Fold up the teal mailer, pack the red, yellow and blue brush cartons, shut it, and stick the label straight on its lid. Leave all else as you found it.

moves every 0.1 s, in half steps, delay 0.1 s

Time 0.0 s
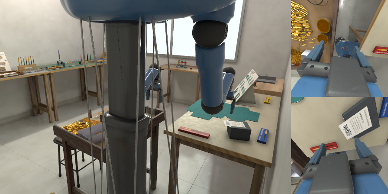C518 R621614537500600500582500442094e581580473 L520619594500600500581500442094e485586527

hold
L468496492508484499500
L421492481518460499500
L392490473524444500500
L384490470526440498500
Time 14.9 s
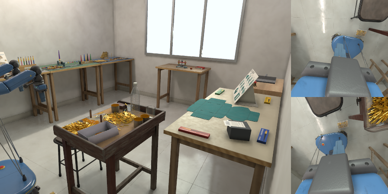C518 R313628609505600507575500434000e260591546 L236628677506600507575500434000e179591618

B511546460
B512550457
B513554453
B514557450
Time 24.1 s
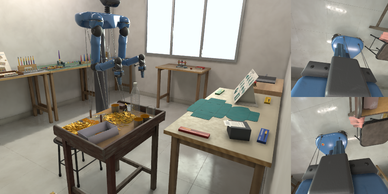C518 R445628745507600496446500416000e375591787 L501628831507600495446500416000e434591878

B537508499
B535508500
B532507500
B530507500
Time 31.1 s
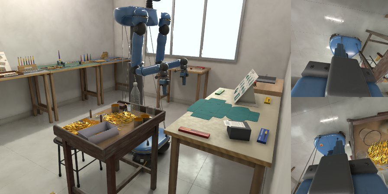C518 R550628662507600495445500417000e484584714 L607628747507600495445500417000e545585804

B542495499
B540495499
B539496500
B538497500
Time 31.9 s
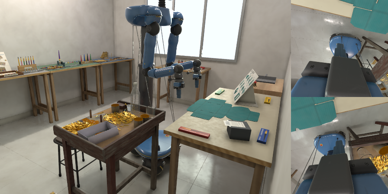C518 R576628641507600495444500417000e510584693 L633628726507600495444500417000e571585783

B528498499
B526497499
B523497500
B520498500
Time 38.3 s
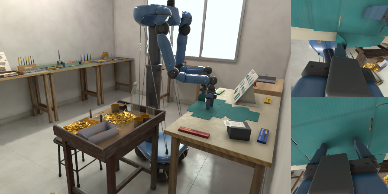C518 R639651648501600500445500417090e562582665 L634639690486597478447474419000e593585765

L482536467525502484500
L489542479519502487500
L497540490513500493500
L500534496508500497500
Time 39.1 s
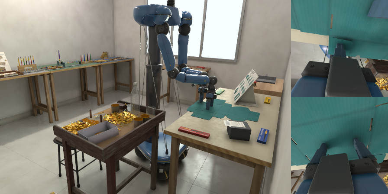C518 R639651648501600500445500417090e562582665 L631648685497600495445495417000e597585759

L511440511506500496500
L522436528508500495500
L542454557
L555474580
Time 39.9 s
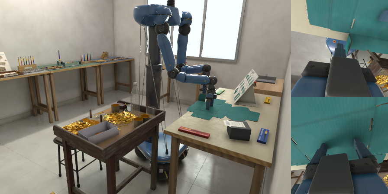C518 R639651648501600500445500417090e562582665 L640634699500600500445500417000e594585764

hold
hold
L547508491
L591516484
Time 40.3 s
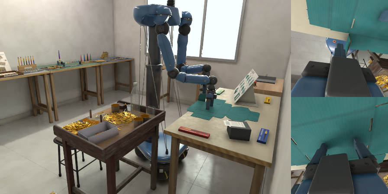C518 R639651648501600500445500417090e562582665 L644635699500600500445500417000e596585761

L608518481
L606520479
L604522473
L600526467
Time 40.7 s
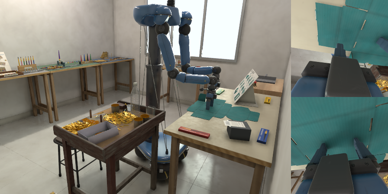C518 R639651648501600500445500417090e562582665 L667639694500600500445500417000e609584749

L595532460
L591536454
L587538452
L581536453
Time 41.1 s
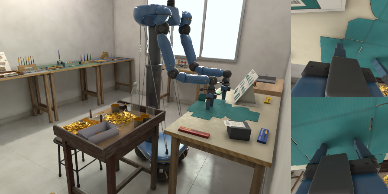C518 R639651648500600500445500417090e562582665 L687647685500600500445500417000e627576735

L552532469
L517526485
L495518488
L491506481
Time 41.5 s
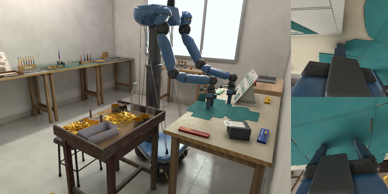C518 R639651648501600500445500417090e562582665 L692651680500600500445500417000e634571729

L493502485
L499498490
L497486490
R498520500 L497474488
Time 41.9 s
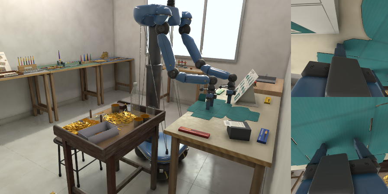C518 R639651648500600500445500417090e562582665 L692650679501600501445501416000e633572729

L493466485
L489462479
L484462473
L482466473496500504500
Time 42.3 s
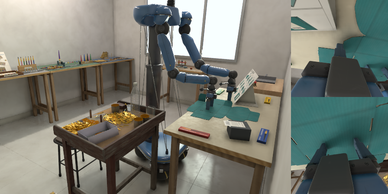C518 R639651648500600500445500417090e562582665 L690641676501600501445501416000e632572729

L496486494481500513500
L513508519466500524500
L517512521473500520500
hold
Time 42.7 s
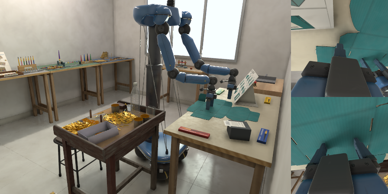C518 R639651648500600500445500417090e562582665 L691640678489598484446480418000e634573734

L504500498
hold
hold
hold
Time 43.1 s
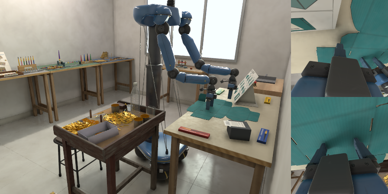C518 R639651648501600500445500417090e562582665 L691640678488598483446479418000e634573734

hold
L504504498
hold
hold
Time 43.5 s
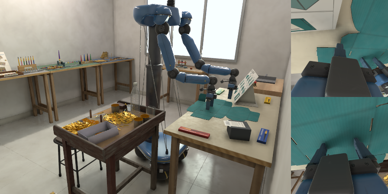C518 R639651648500600500445500417090e562582665 L691640678488598483446479418000e634573734

hold
L509528509481500513500
L515548517462500525500
L509548513458498527500
L500536496464498522500
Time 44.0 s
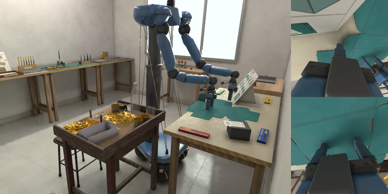C518 R639651648500600500445500417090e562582665 L693647680477591466450459424000e641571738

L489510479479500513500
L484484469
L478468464502500500500
L478460462506500496500
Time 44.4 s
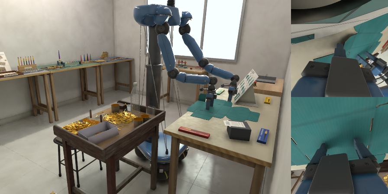C518 R639651648500600500445500417090e562582665 L690647676470584455454446430000e641571737

L477462458513500493500
L473470454519500489500
L469482448525500484500
L468496446529500482500
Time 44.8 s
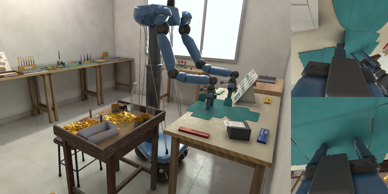C518 R639651648500600500445500417090e562582665 L684639667477590464450457424000e633573733

L471514448531500480500
L475528454529500480500
L482538467525500484500
L489544479521500487500
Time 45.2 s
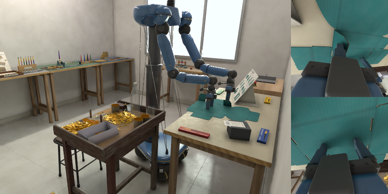C518 R639651648500600500445500417090e562582665 L677642657491599486446483418000e630569722

L497540490515500491500
L500534496508500495500
L502524500
hold
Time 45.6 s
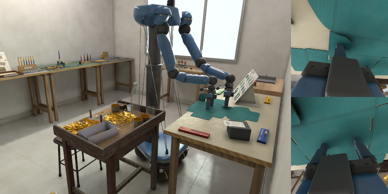C518 R639651648500600500445500417090e562582665 L676649655497600496445495416000e631566717

L502488498
L504464500502500500500
L511442511506500498500
L520438527508500495500
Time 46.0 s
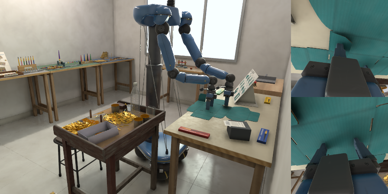C518 R639651648500600500445500417090e562582665 L677644655498600497445496416000e630568719

L540454559506500496500
L555476580
L540492557
L517500519
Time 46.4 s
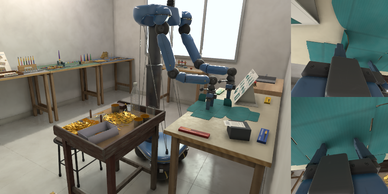C518 R639651648500600500445500417090e562582665 L685635668500600500445500416000e630572726

hold
hold
hold
hold
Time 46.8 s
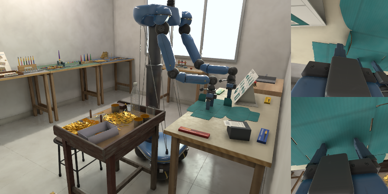C518 R639651648500600500445500417090e562582665 L686635669500600500445500416000e630571726

hold
L516500535
L527500570
L526506586
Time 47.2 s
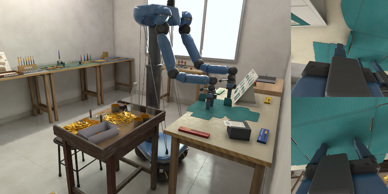C518 R639651648500600500445500417090e562582665 L688634675500600500445500416000e630574731

L518512585
L503524580
L489534577
L479542573
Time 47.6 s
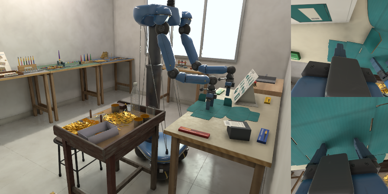C518 R639651648500600500445500417090e562582665 L690638693500600500445500416000e624579741

L473544570
L471546570
L472544564
L484536535
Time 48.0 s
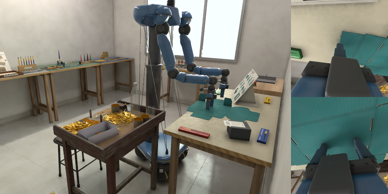C518 R639651648500600500445500417090e562582665 L683647709500600500445500416000e614583751

L494528506
L495516488
L493506481
L493502485
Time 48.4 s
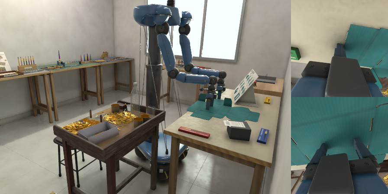C518 R639651648501600500445500417090e562582665 L681651711500600500445500416000e613583751

L497498492
L497484490
L495472488
L493464483
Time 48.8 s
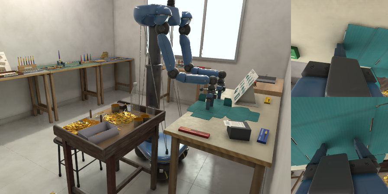C518 R639651648500600500445500417090e562582665 L681649711501600501445501416000e612584751

L490460477
L484460469
L480464463
L475470456
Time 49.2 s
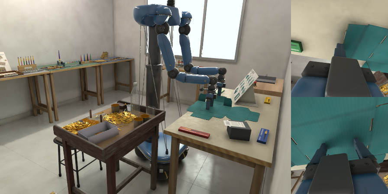C518 R639651648501600500445500417090e562582665 L678640707501600501445501416000e612584750

L475478456
L484492469
hold
hold
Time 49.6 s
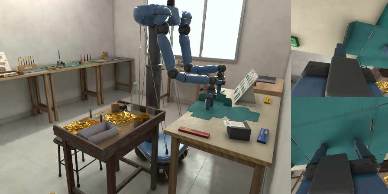C518 R639651648501600500445500417090e562582665 L674634701500600501445501416000e612583749

hold
L513510513483500511500
L524514530466500522500
L531528540458500527500
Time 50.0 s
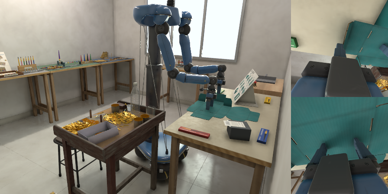C518 R639651648501600500445500417090e562582665 L676635704495600492446490417000e613584751

L531542540456500529500
L520548527460500525500
L509548511469500520500
L502540496479500515500
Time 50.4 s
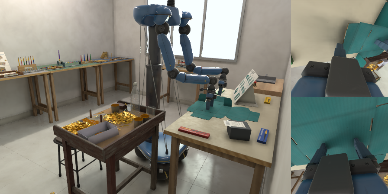C518 R639651648500600500445500417090e562582665 L681644711475589462451455425000e620582754

L495526488485500509500
L486502473490500501500
L478482462492500495500
L477460460493500491500
